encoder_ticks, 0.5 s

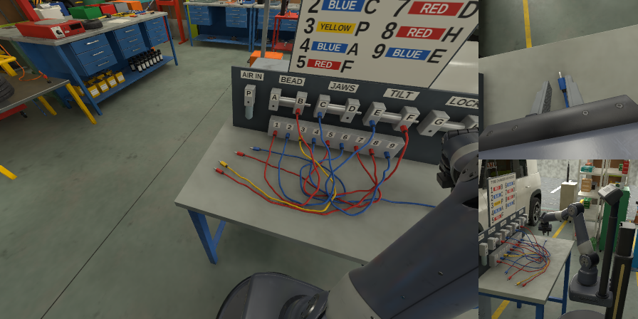R joints 30 30 77 -35 55 70, 479 -362 75, 5 -57 -82, -99 -10 1, 27. Torso joints 325. Base. Camera 17 176 531, 66 20 -73, 29 -96 0
2388,2394,2929,1651,2679,2847,27,325,0,0,2048

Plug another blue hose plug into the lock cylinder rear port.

2395,2417,2953,1633,2637,2873,27,325,0,0,2048
